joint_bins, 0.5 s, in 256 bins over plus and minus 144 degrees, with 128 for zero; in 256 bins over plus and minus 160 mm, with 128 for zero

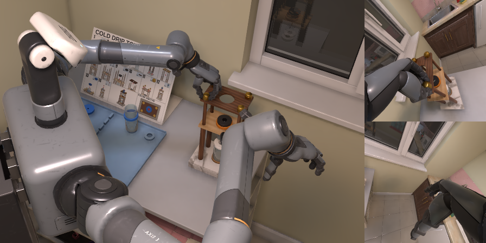R joints 79 94 -65 133 75 -69 64, 542 -223 1396, 0 0 -100, 100 0 0, 96, tips 17 -13 122, 29 106 123, 6 107 125, -18 107 121. L joints 19 63 -25 106 62 -56 4, 595 306 1157, 0 0 -100, -89 46 0, 14, tips 17 -31 123, 25 -62 125, 6 -62 124, -13 -41 58. Torso joints 926. Base. Camera -14 -780 2315, 30 62 -72, 91 -40 3

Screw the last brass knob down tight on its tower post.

128 128 128 128 128 128 128 255 128 128 128 128 128 128 128 128 128 128 128 128 129 128 128 126 134 128 120 0 128 128 128 128 128 128 128 128 128 128 128 128 128 128 128 128
